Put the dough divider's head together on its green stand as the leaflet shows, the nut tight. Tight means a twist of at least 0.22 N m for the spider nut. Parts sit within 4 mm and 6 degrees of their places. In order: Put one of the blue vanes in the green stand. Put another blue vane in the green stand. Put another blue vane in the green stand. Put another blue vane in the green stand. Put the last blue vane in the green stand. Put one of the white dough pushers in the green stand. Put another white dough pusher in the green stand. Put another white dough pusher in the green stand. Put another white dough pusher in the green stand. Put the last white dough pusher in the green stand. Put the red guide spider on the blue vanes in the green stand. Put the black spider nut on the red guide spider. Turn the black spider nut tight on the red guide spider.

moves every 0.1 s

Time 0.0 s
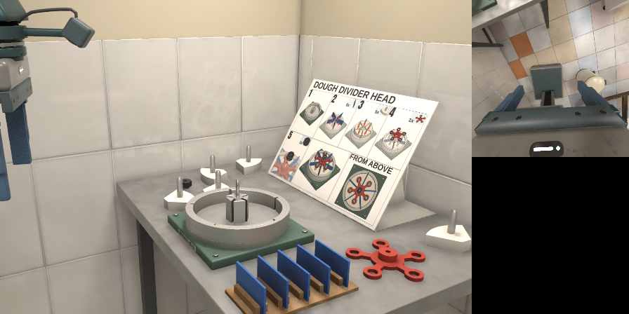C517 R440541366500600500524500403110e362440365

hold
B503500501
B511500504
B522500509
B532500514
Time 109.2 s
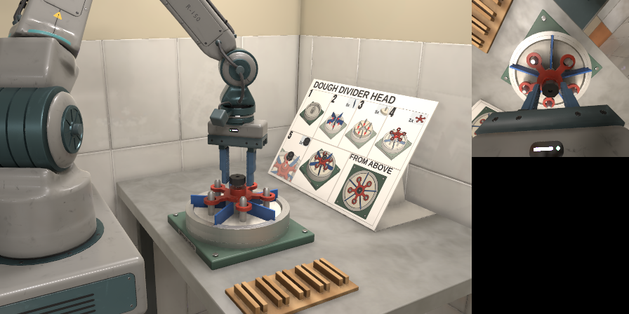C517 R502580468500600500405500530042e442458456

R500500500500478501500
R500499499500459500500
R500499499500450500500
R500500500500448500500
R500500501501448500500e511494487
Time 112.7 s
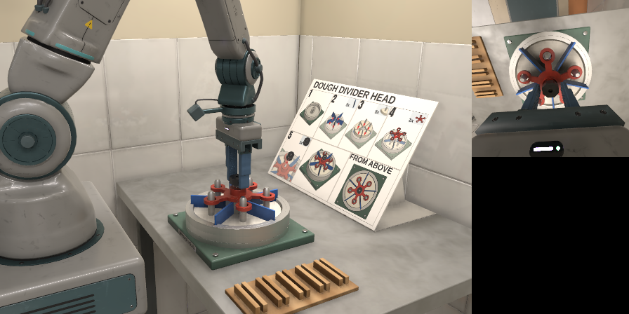C517 R502580468500600500454500589042e475452420

hold
R500500500
hold
R500500500500504500500
R500500500500522500500
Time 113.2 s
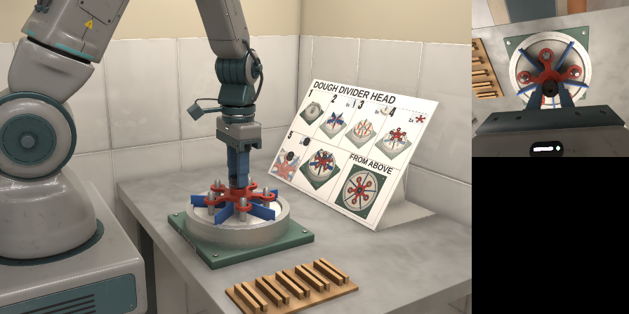C517 R502580468500600500456500590031e474452420

R500500500500541500500
R500500500500550500500
R500500500500552500500
R500500501500552500500e488498513
R500500501500552500500
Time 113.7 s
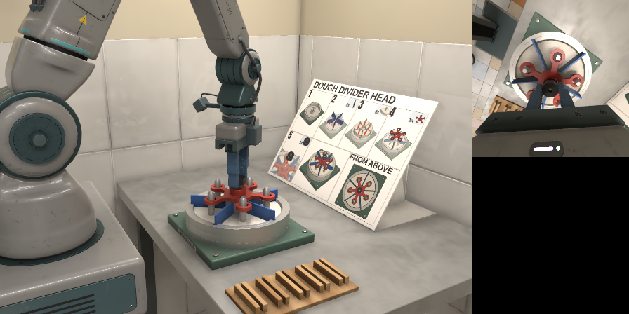C517 R502580468500600500551500586031e469451426

R500500501500552500500
R500500501500552500500
R500500501500551500500
R500500501500551500500
R500500501500552500500
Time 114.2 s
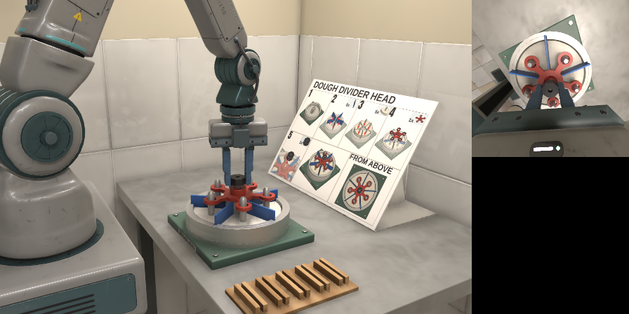C517 R502580467500600500600500505031e464451431

R500500501500552500500
R501500501500552500500
R501500501500552500500
R501500501500552500500e488502513
R501500501500551500500
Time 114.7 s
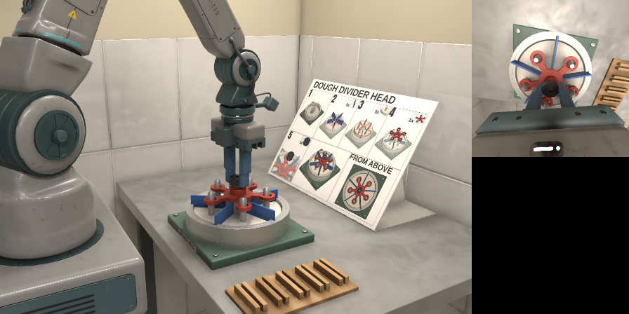C517 R502580468500600500560500420031e458451437

R501500501500551500500
R501500501500552500500
R501500501500552500500
R501500501500552500500
R501500501500552501500
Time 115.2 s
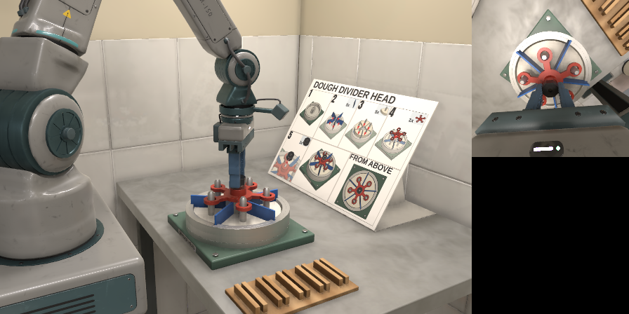C517 R502580468500600500476500403031e453452443

R501500501500552501500
R501500501500552500500
R501500500500552500500e487506516
R501500500500551501500
R501500500500551501500
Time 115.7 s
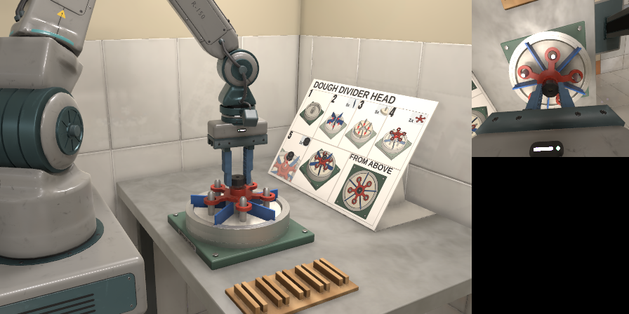C517 R502580468500600500403500475031e446455450

R501500500500552501500
R500500500500548501500
R500499500500530501500
R500499500500511501500
hold
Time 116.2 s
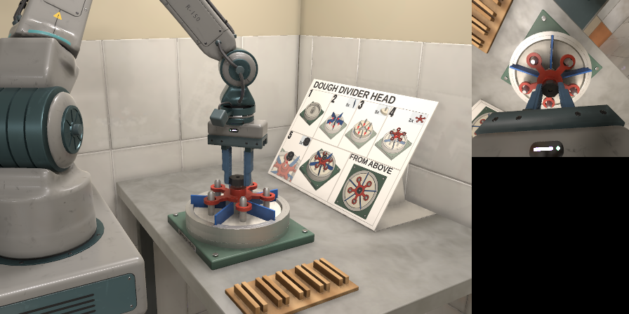C517 R502580468500600500405500531031e442458456

hold
R500499500500499501515
R500499500500499501511
R500500500
hold
R500500500500497500500
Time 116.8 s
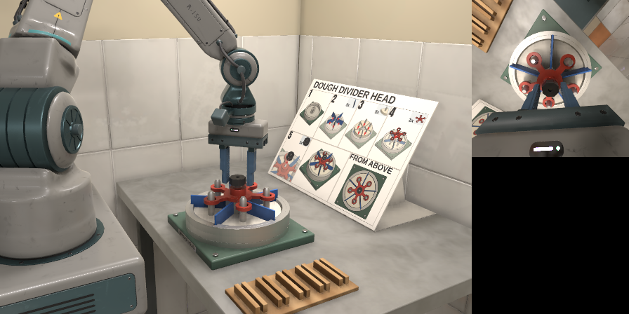C517 R502580468500600500405500531042e442458456

R500500499500479500500
R500500499500459500500
R500500500500450500500
R500500500500448500500
R500499500500448500500
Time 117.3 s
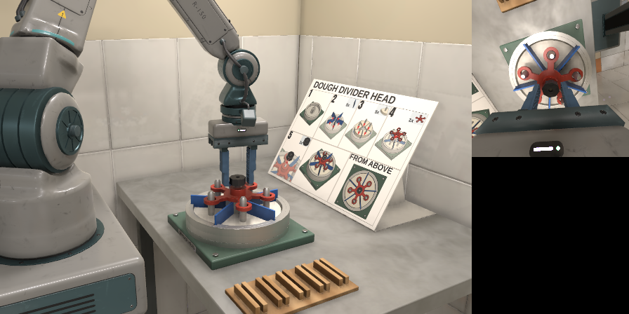C517 R502580468500600499408500461042e447455450

R500499499501448500500e510495487
R500500500501448500500
R500500500500448500500
R500499500500449500500
R500500500500449500500
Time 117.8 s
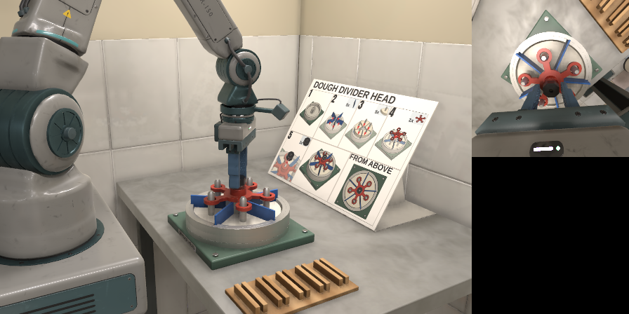C517 R502580468500600500481500402042e453452443

R500500500500448500500
R500500500500448500500
R500500499500449500500
R500500499500449500500
R500500500500448500500
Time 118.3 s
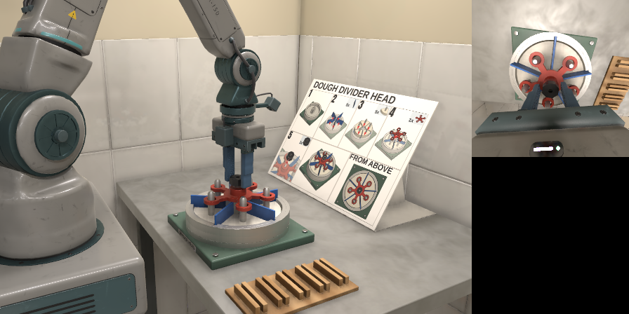C517 R502580468500600500571500430042e459451436

R500499500500448500500
R500499500500448500500
R500500500500449500500
R500500500500449500500
R500500500500448501500
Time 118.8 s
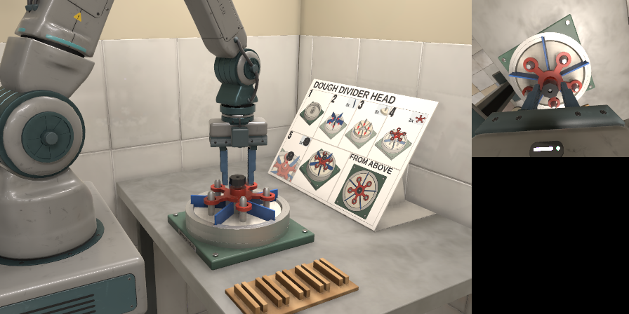C517 R502580468500600500598500520042e464451431

R500500500500448501500
R500500500500449500500e508500493
R500500500501449500500
R500500500501448500500
R501500499500448500500
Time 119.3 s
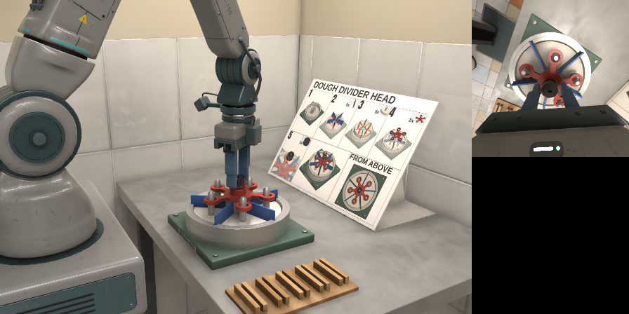C517 R502580468500600500537500593042e470451425

R500500499500448500500
R499500500500449500500
R500500500500452500500
R500500500500470500500
hold
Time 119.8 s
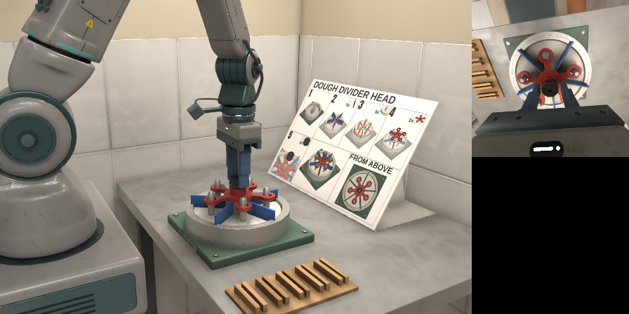C517 R502580468500600500456500590042e475452420

hold
hold
R500500500500500500460
hold
hold
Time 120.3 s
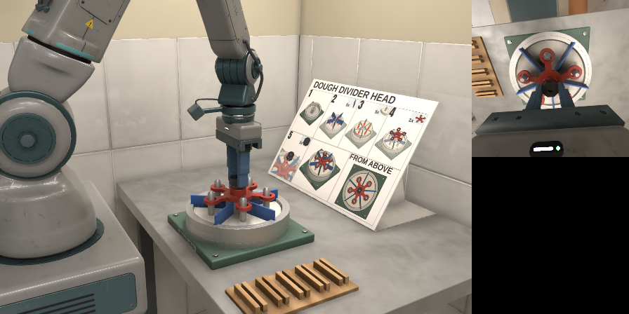C517 R502580468500600500455500589031e475452420

hold
R500500500500504500500
R500500500500522500500
R500500500500541500500e489497510
R500500500500550500500
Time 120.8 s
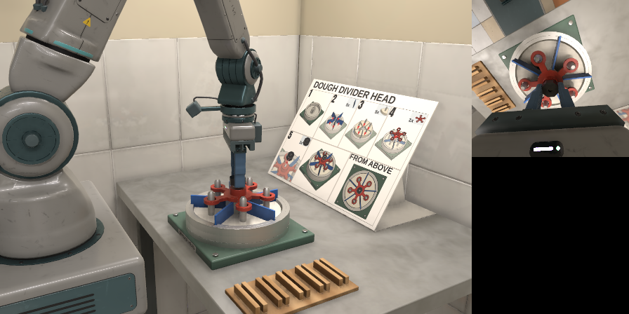C517 R502580468500600500495500600031e473452423

R500500500500552500500
R500500501500552500500
R500500501500551500500
R500500501500551500500
R500500501500552500500
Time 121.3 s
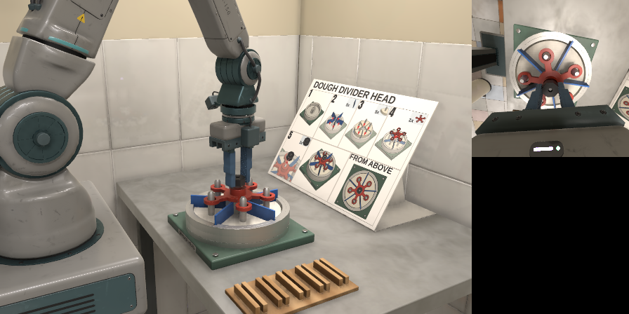C517 R502580467500600500580500560031e467451428

R500500501500552500500
R500500501500552500500
R500500501500552500500
R500500501500552500500e488501513
R501500501499552500500
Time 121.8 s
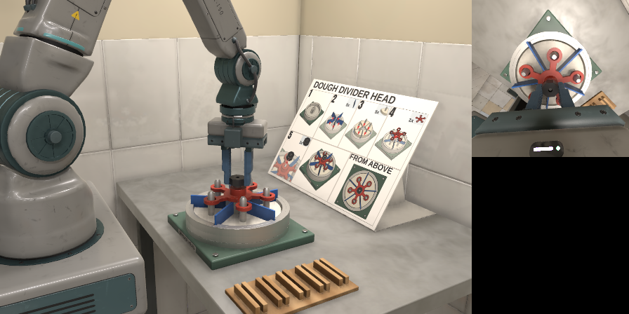C517 R502580467500600500594500466031e462451433

R501500501499551500500
R501500501500551500500
R501500501499552500500
R501500501499552500500
R501500501500552500500
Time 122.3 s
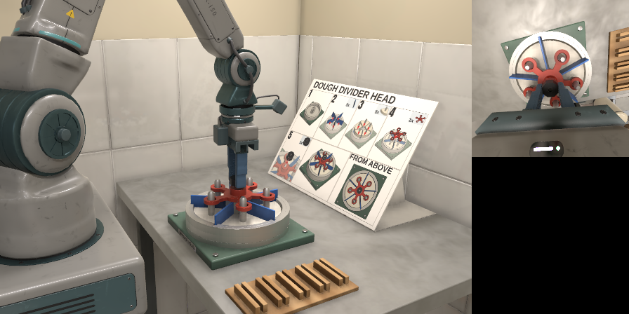C517 R502580468500600500525500403031e456451439

R501500501500552500500
R501500501500552500500
R501500501500552500500
R501500501500552501500e487505515
R501500501500551501500
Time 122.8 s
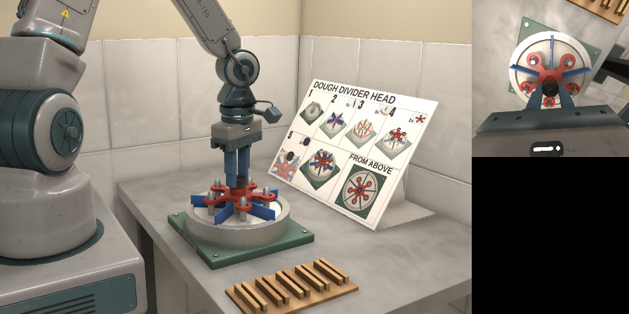C517 R502580468500600500433500426031e450453446

R501500500500551501500
R501500500500552501500
R501500500500552501500
R501500500500552501500
R500499500500548501500
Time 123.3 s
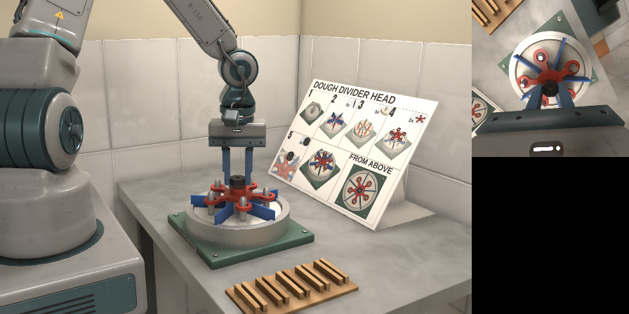C517 R502580468500600500401500514031e444457453

R500499500500530501500
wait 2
R500499500500500501500
hold
R500499500500500501515
R500499500500500501511
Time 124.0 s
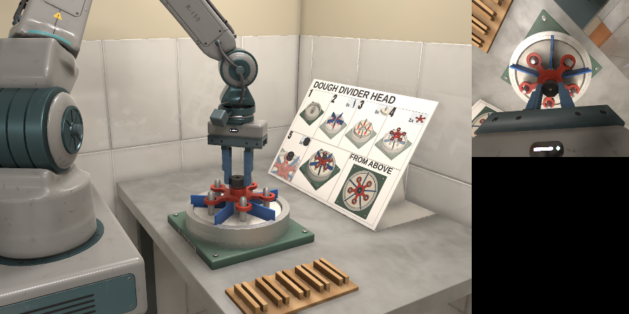C517 R502580468501600500405500531036e442458455

hold
hold
R500501500500496500500
R500501500500478500500
R500500499500459500500
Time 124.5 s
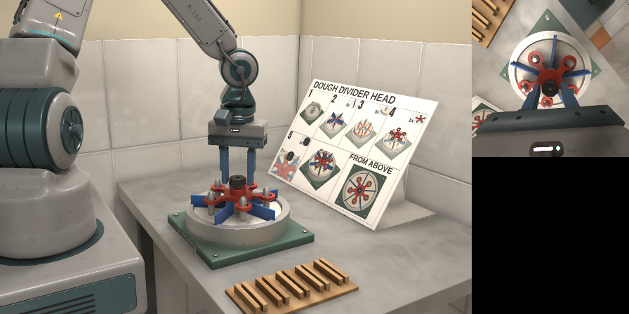C517 R502580468500600500401500517042e443458454

R500499499500450500500
R500499499500448500500
R500500500500448500500
R500500500500449500500e510495489
R500500500500449500500
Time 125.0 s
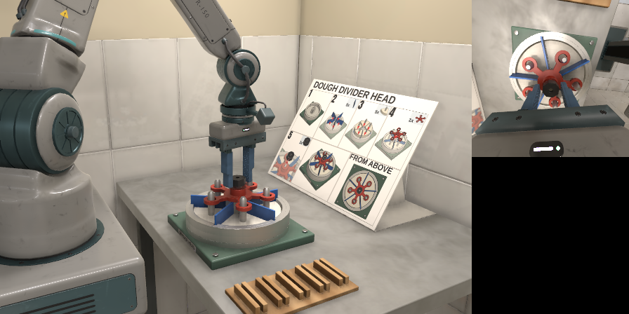C517 R502580468500600499430500429042e449454447

R500500500500448500500
R500499500501448501500
R500499500500449500500
R500500500500449500500
R500500500500448500500
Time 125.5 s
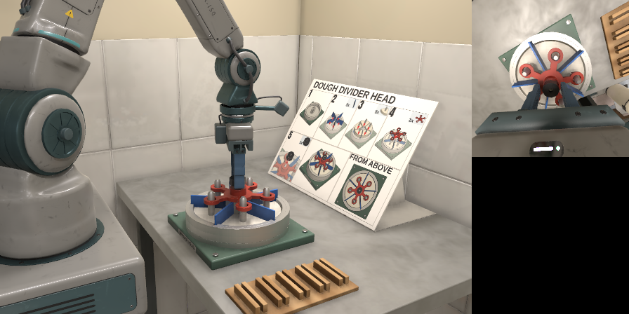C517 R502580468500600500520500402042e456452440

R501500500500448500500
R500500499500448500500
R500500500500449500500
R500499500500449500500
R500499500500448500500e507499492
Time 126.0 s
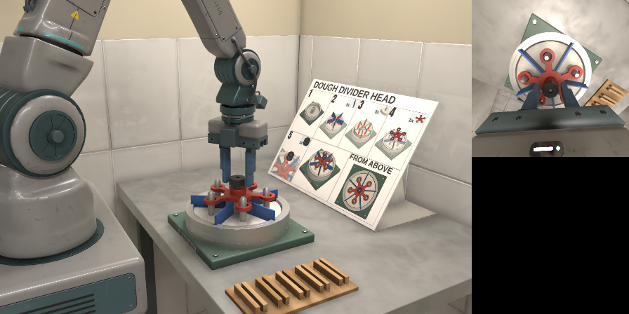C517 R502580468501600500593499462042e461451434

R500500500500448501500
R500500500500449501500
R500500499500449500500
R500500499501448500500
R500500500501448500500
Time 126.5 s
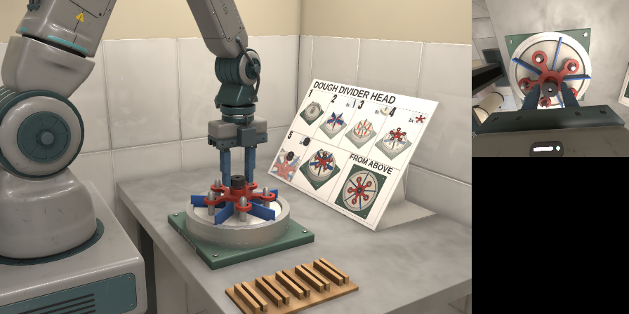C517 R502580468500600500583500556042e466451429

R500500500500448500500
R500500500500452500500
R500500500500471500500
R500500500500490500500
hold
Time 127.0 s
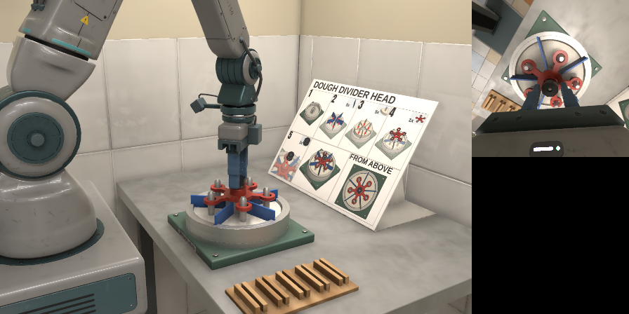C517 R502580468500600500531500595042e470451425

hold
R500500500500501500460
hold
R500500500500500500500
hold
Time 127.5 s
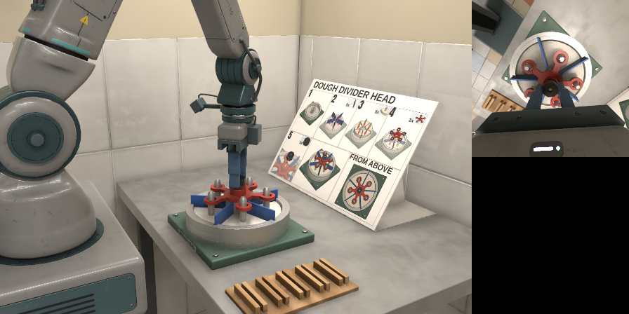C517 R502580468500600500531500595031e470451425

R500500501500504500500
R500500501500522500500
R500500501500542500500
R500500501500552500500
R500500501500554500500e487499512
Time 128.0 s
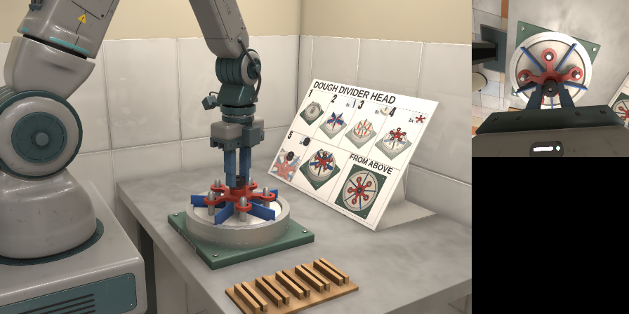C517 R502580468500600500574500567031e468451428

R500500501500554499500
R500500501500554499500
R501500501500554500500
R501500501500554500500
R501500501500554500500
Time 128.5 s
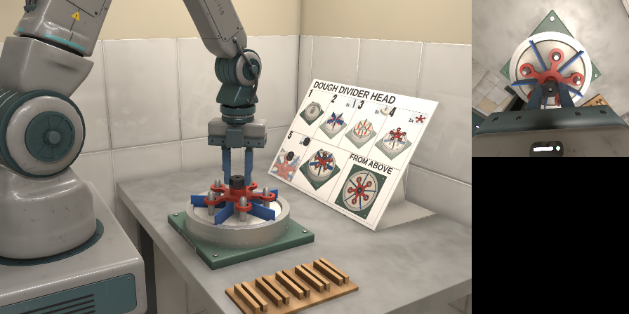C517 R502580468500600500596500472031e462451433

R501500501499554500500
R500500501499554500500
R500500501499554500500
R501500501499554500500
R501500501499554500500e487503515
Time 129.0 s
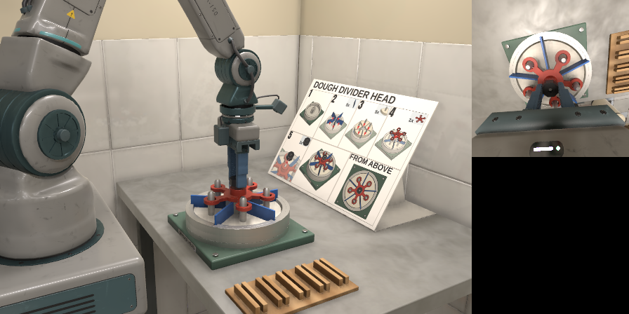C517 R502580468500600500527500404031e456451439

R501500501499554500500
R501500501499554500500
R500500501499554500500
R500500501499552500500
R500500501500541501500
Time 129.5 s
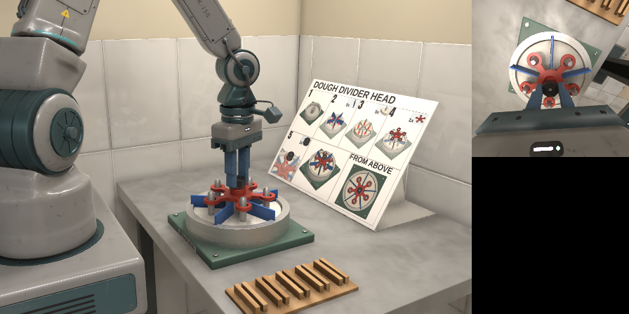C517 R502580468500600500441500419031e450453446

R501500501500529501500
R501500501500523501500
R500500501500523501500e493504510
R500500501500523501500
R500500501499522501500
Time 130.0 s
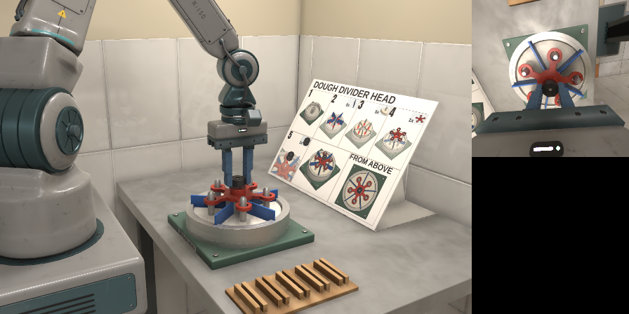C517 R502580468500600500407500463031e446455450

R500500501500515501500
hold
hold
R500500501500502500530
hold
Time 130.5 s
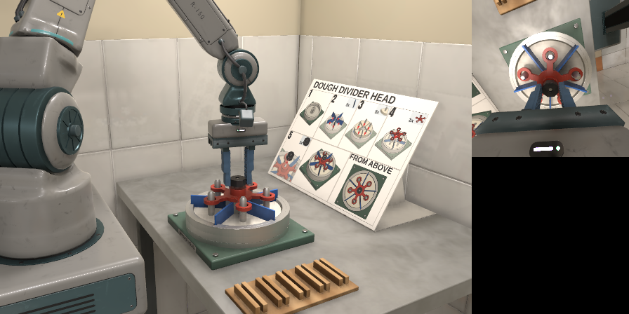C517 R502580468500600500403500474048e445456451

R500500500
hold
R500498499
R500488500
R500478500
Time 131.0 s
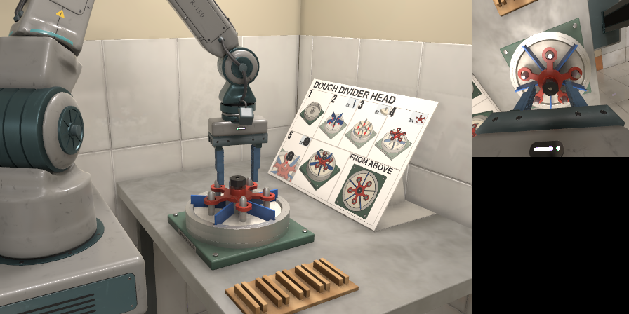C517 R502578468500600500403500475061e444455450

R500469499
R500464500
R500462500
R500463500
R500469499
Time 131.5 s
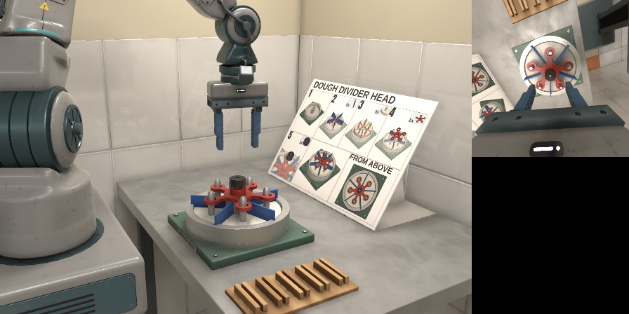C517 R502559468501600500403501475061e438447438

R500477500
R500487500
hold
hold
hold
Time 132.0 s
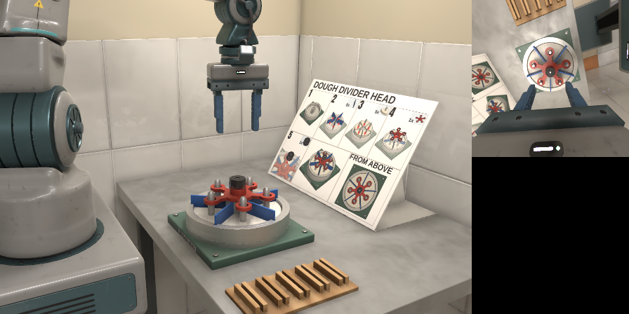C517 R502552468500600500403500475061e437445433

hold
hold
hold
hold
hold
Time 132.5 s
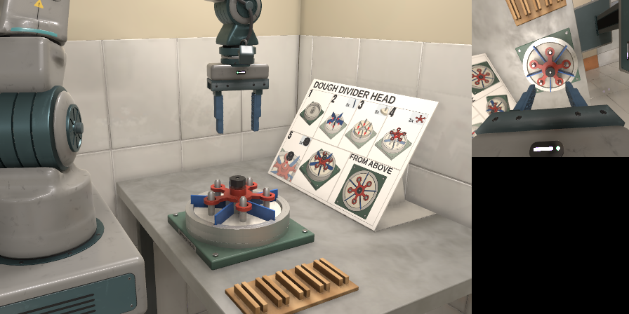C517 R502552468500600500403500475061e437445433

done
